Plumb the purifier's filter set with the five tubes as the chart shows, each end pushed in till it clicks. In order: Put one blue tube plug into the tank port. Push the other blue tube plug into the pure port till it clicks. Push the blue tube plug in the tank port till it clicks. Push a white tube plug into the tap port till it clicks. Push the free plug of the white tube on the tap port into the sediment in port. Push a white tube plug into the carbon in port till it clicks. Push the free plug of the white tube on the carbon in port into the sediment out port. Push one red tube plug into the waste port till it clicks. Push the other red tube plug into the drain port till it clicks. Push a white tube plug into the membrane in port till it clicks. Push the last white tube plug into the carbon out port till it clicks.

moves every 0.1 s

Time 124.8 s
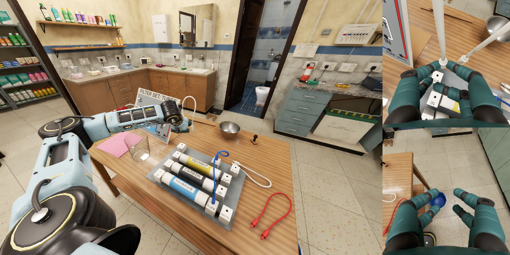C535 R649560271540574554581500441026t518479631i519521631m481521631r481480631e617570186 L490597391519577561598492479007t519506631i519483631m481465632r481484615e412552320 E537534

L501559497510512509500e501508502
L500548497505507505500e502507502
L499529498e503504502
L499514499
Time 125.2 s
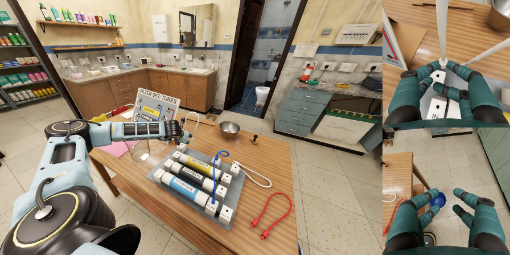C535 R649559271540574554581500441026t518479631i519521631m481521631r481480631e617570186 L490612391519575564596500471007t519506631i519483631m481465632r481484615e413554321 E537534

hold
L499501499
hold
hold
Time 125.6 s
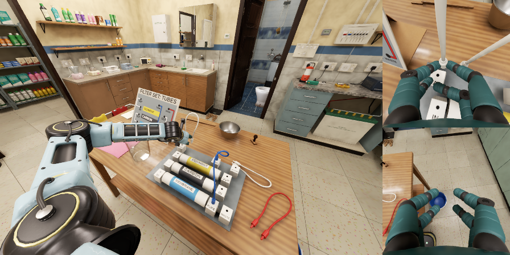C535 R649560271540574554581500441026t518479631i519521631m481521631r481480631e617570186 L490613391519575564596500471007t519506631i519483631m481465632r481484615e413554321 E537534

hold
hold
L491500499501500498500
L484501498502500497500
L485502498
